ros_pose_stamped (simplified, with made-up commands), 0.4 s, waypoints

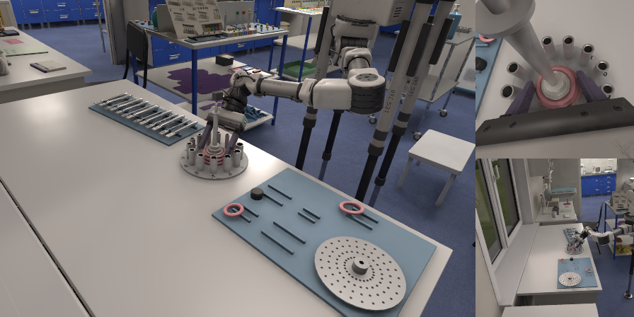R 769 -99 43, 68 20 -70, 28 -96 0, 76. Base. Camera 1337 493 529, -64 -56 -53, -69 72 7
pose: {position: {x: 0.7692, y: -0.0989, z: 0.0434}, orientation: {x: -0.913, y: -0.133, z: -0.383, w: 0.054}}
gripper: {position: 0.0760}
base: {forward: 0.0000, left: 0.0000, turn_left: 0.000}

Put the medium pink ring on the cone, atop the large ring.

pose: {position: {x: 0.7623, y: -0.1006, z: 0.0512}, orientation: {x: -0.913, y: -0.133, z: -0.381, w: 0.055}}
gripper: {position: 0.0840}
base: {forward: 0.0000, left: -0.0001, turn_left: 0.000}
